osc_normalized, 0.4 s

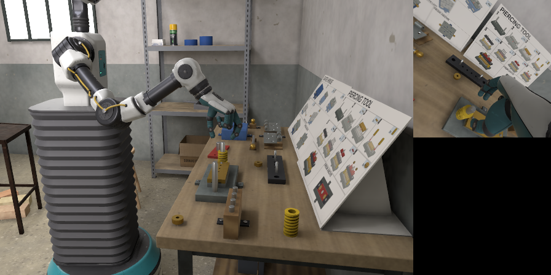R 589 -461 134, 0 0 -100, 99 -15 0, 47, tips 15 16 125, 24 78 125, 7 78 125, -10 40 66, -21 39 59. Base. Camera 555 -1431 411, -2 96 -28, 100 2 -1

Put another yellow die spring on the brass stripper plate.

[0.000, -0.002, 0.014, 0.000, 0.000, 0.000, 0.02, 0.000, 0.000, 0.000, 0.000, 0.000, 0.000, 0.000, 0.000, 0.000, 0.000, 0.000, 0.000, 0.000, 0.000, 0.000, 0.000, 0.000, 0.000]
